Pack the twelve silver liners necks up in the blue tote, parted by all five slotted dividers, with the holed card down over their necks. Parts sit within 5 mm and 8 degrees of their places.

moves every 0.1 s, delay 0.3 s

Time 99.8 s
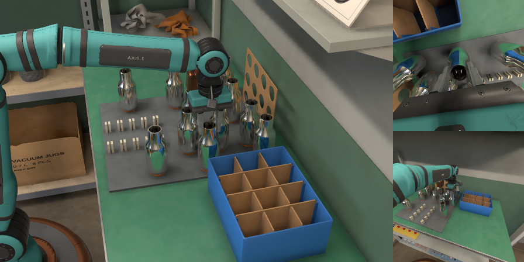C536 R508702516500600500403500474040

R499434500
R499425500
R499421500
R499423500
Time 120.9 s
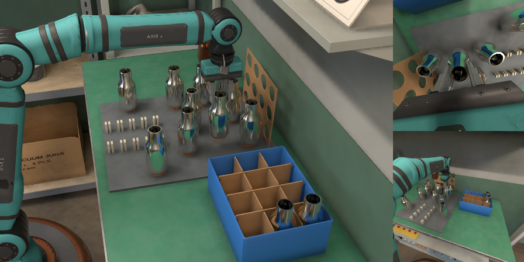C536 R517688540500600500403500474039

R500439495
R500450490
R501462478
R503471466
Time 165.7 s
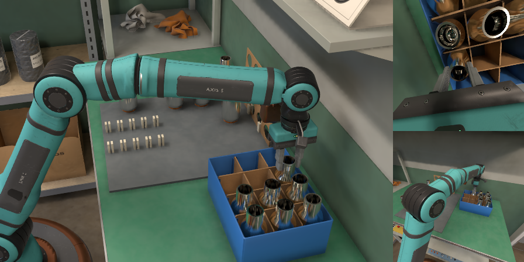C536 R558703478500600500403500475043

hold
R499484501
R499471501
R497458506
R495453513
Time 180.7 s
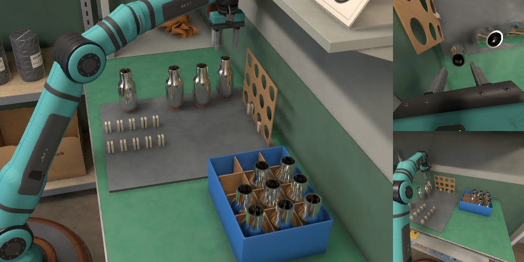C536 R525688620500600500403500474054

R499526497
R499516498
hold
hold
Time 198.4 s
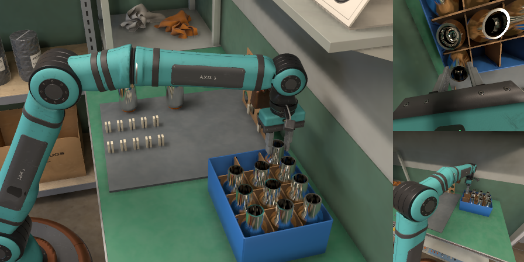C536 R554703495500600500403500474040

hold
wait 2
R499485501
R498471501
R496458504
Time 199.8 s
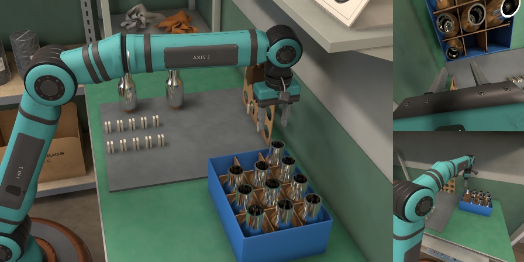C536 R549686503500600500403500474054

R443495578
R443499578
R443502578
R444505577
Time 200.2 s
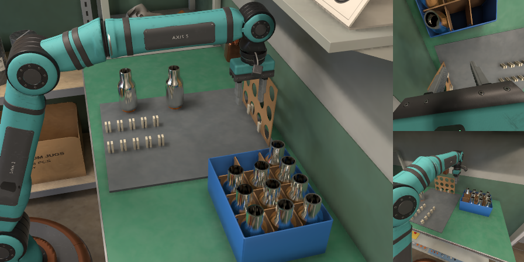C536 R534680524500600499403500475054

R444508577
R444509577
R444511577
R443511577
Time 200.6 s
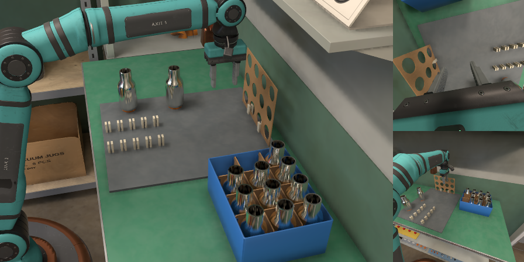C536 R517681548500600499403500475054

R444510577
R445510576
R447509573
R455507562
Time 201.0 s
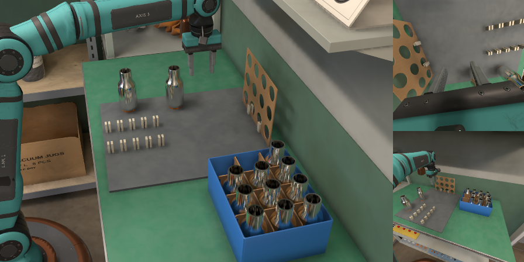C536 R501684571500600499403500475054

R465506548
R478504529
hold
R495500505
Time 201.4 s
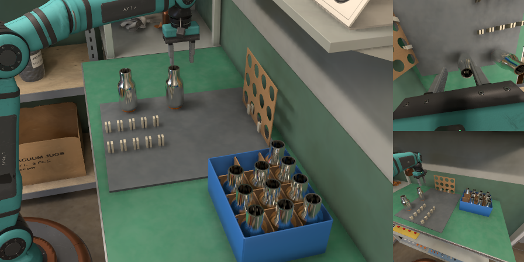C536 R485687593500600499403500475054

hold
hold
hold
hold
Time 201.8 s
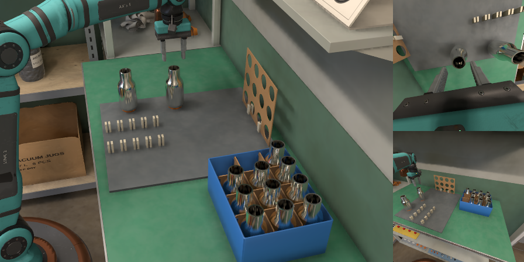C536 R480688600500600499403500474054

hold
R500498498
R500498497
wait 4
R500509499
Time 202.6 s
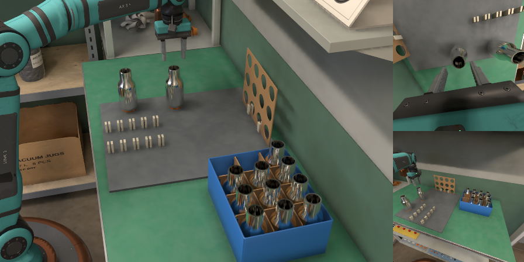C536 R480688600500600500403500474054

R500520499
R500531499
R500535499
R500531499
R500525499
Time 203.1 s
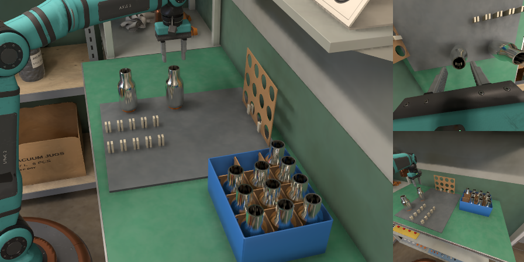C536 R480690600500600500403500474054

R499516499
hold
R499502499
hold
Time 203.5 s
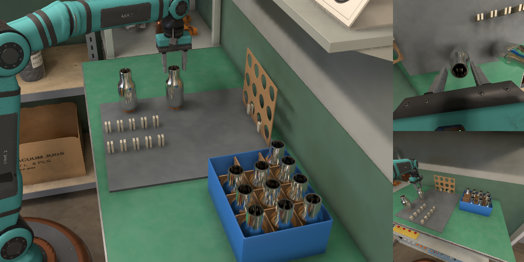C536 R481699600500600500403500474054

hold
R499498498500500500476
hold
hold
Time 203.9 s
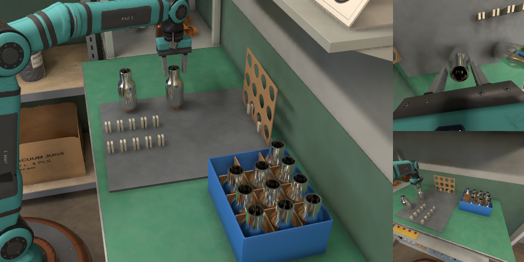C536 R481702600500600500403500474054

R500499499
hold
hold
hold
R499484499
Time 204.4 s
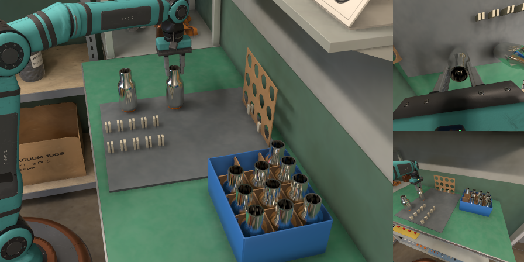C536 R481702600500600500403500474039

R499468499
R499448498
R500437497
R503438491
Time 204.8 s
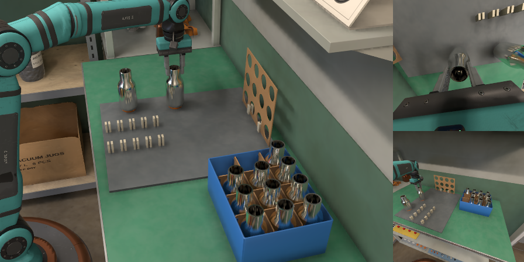C536 R481701600500600499403500474039

R507443483
R514451468
R521456453
R529463436
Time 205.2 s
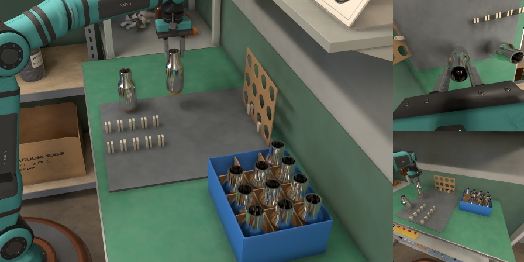C536 R481684599500600500403500474039

R535469424
R539477416
R541483412
R542488410
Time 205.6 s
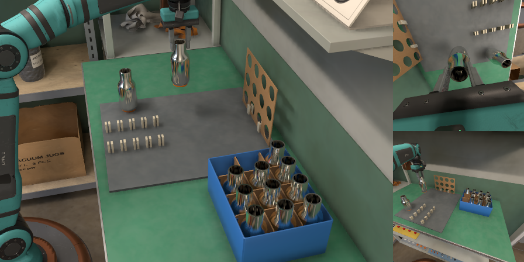C536 R488671586500600500403500474039

R542492409
R542497409
R542501409
R543503410
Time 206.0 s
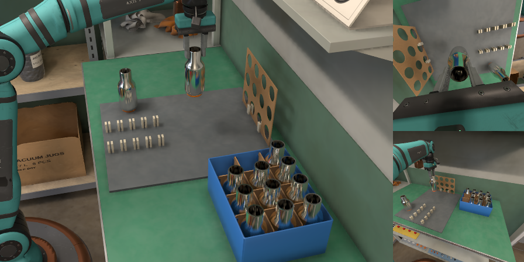C536 R500666560500600500403500474039

R543504410
R544504410
R545506411
R546509414
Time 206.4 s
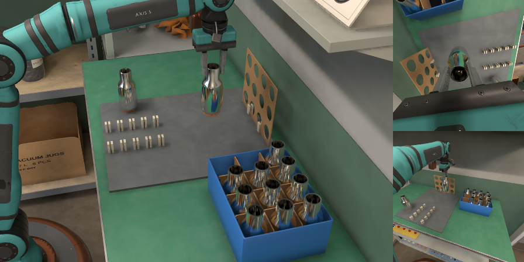C536 R513667534500600500403500474039

R546510419
R541511432
R533509448
R521506467
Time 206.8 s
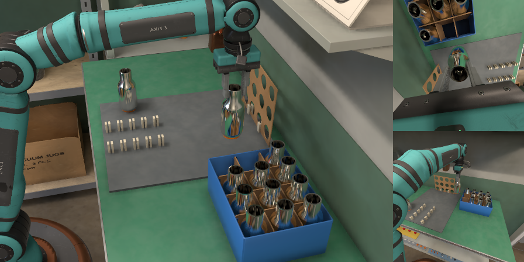C536 R526669508500600501403500474039

hold
hold
hold
hold
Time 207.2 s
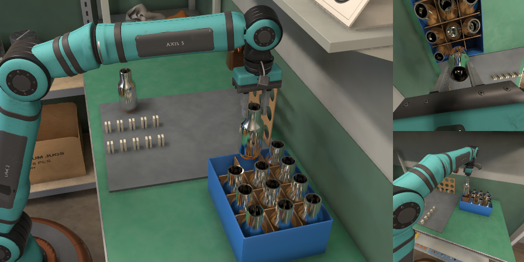C536 R536672492500600500403500474039

hold
hold
R498498502
R498498503
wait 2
R499499501
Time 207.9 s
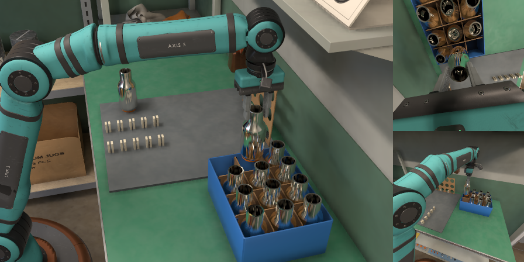C536 R537672491500600500403500474039

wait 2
R499510499
R499524498
R499545497
R500561498
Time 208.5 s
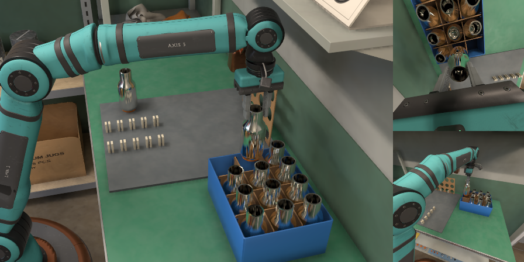C536 R537672491500600500403500474039

R499568499
R499566500
R498553501
R498538501
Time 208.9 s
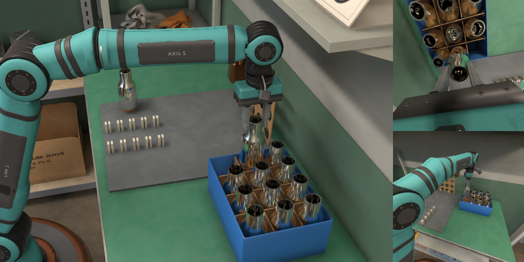C536 R537682491500600500403500475039

R498521501
R499510500501500500515
hold
R499500500
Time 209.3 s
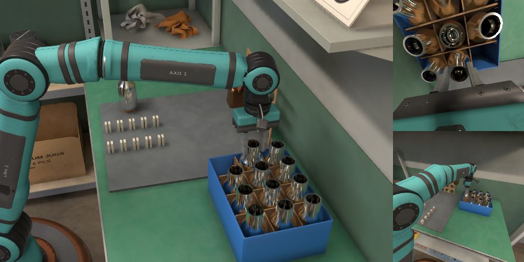C536 R537701491500600500403500474039

hold
hold
hold
R499485501
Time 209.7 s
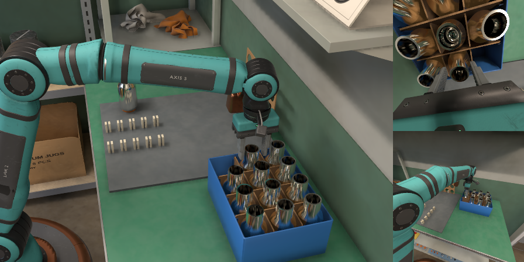C536 R537703491500600500403500474054

R497472502
R489461512
R477459524
R462460541
R450462554
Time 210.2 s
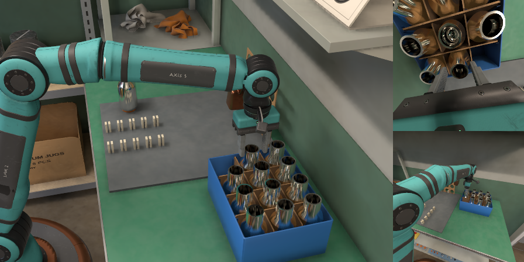C536 R537699491500600501403500474054

R441467563
R436473568
R433482569500500500500
R431489570
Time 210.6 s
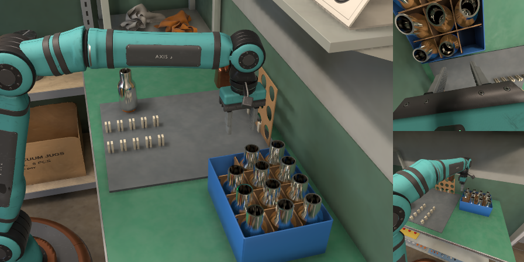C536 R526688502500600500403500474054

R430496570
R429501570
R429504570
R429505570
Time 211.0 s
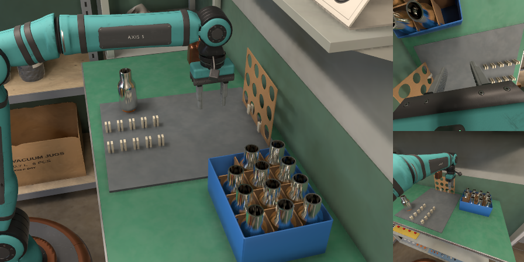C536 R507682523500600500403500475054

R429505570
R430505570
R430505570
R430505570
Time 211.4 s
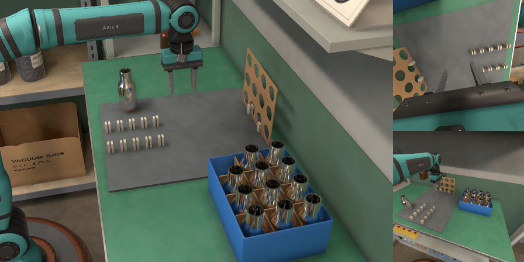C536 R486683544501600499403500475054

R431504571
R432505572
R434505572
R438506570
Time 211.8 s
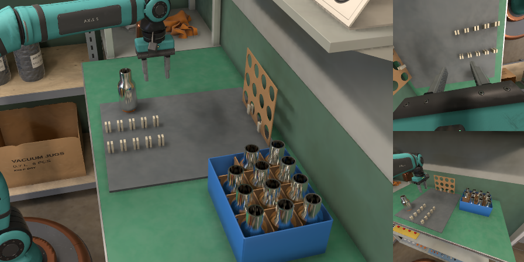C536 R469685562501600499403500475054

R447505560
R459504547
R474503529
R486501515
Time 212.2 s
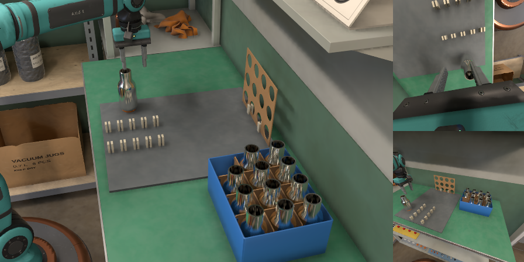C536 R447687586501600499403501475054

hold
hold
R499499500
hold
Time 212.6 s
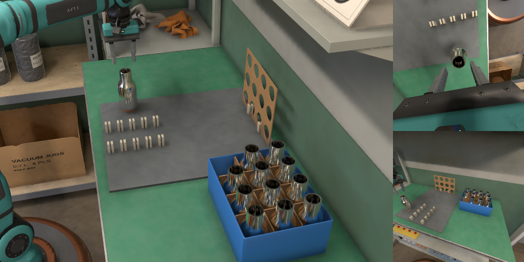C536 R439688596500600500403500475054

hold
hold
hold
R500499497
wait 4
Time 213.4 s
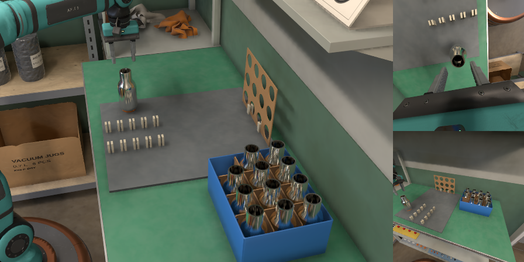C536 R439688596500600500403500474054

R500509498
R502519497
R502530497
R502534497
R501531498
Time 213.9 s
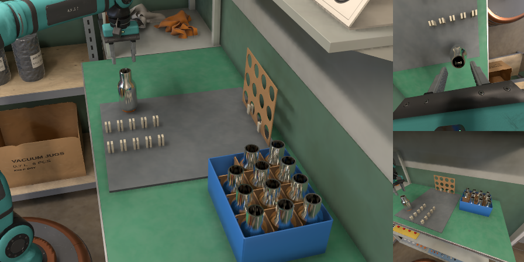C536 R439689596500600500403500474054

R500525498
R499516499
hold
R499502499
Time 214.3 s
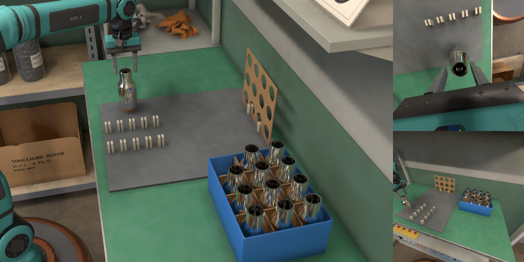C536 R440699596500600500403500474054

hold
R499499499500500500476
hold
hold
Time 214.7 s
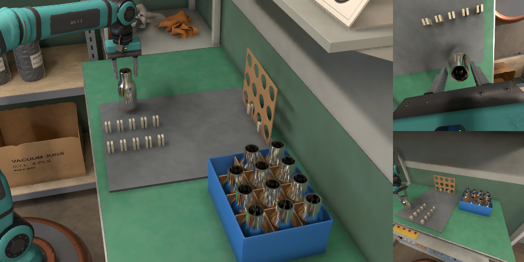C536 R440702596500600500403500474054

hold
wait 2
R500484499500500500490
R500468498
R500449498
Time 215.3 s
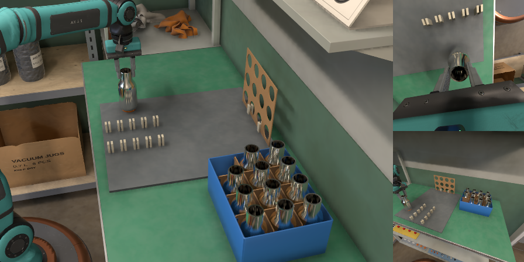C536 R440702596500600500403500475037

R500438497
R504438493
R509444486
R518452473
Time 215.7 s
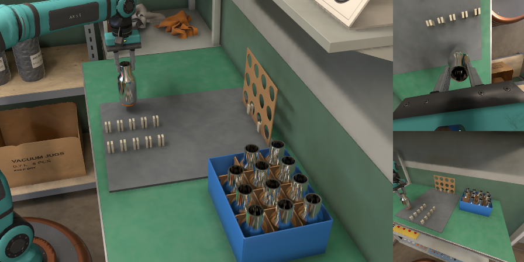C536 R440696595500600500403500474037

R527458460
R538464445
R546470434
R552478426
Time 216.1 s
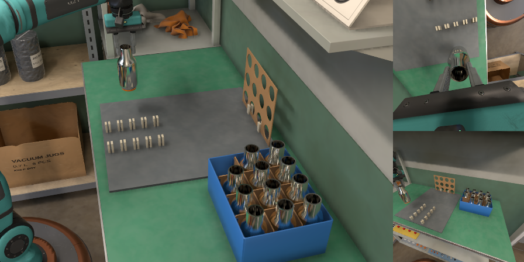C536 R443677591500600500403500474037

R554483422
R555489420
R556492419
R556495419
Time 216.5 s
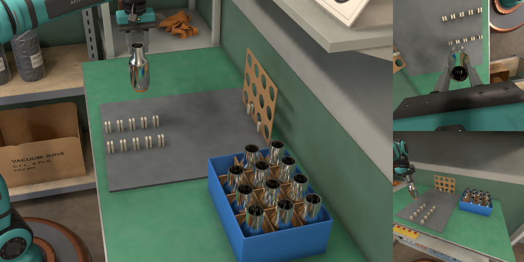C536 R456668573499600501403500474037

R557497419
R557499419
R557501419
R557503419
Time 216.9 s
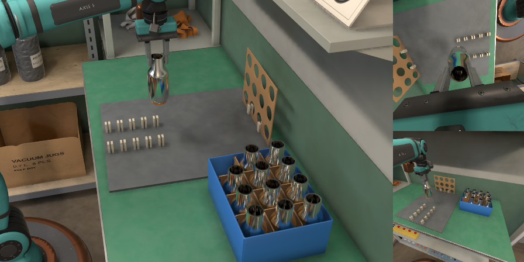C536 R473666549499600501403500474037

R557504419
R557506419
R558506420
R557508422
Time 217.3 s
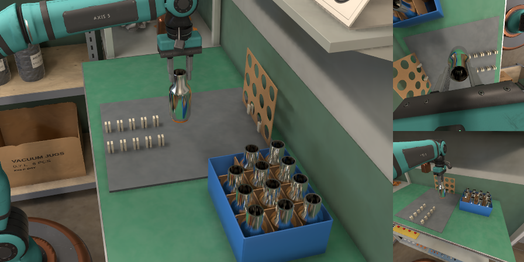C536 R490667525500600501403500474037

R555509426
R547510438
R537509452
R523506470
